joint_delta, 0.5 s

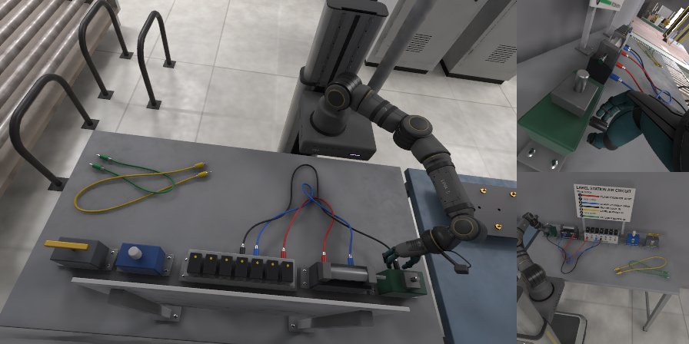R joints -54 83 -85 48 50 84 111, 599 175 52, 29 11 -95, -11 -98 -15, 30, tips 12 18 105, 20 60 105, 5 60 105. Torso joints 539. Base. Camera 806 -312 825, -52 6 -85, -7 99 11

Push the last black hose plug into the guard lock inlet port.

R414491468628515488455501t500500500i500500500m500501500 B500500500
